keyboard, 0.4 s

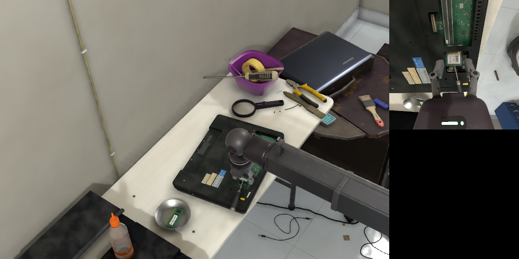R 57 1255 1019, 6 99 12, 90 0 -44, 39. Camera 1292, -5 71 70, 100 7 0

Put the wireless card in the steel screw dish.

> x16
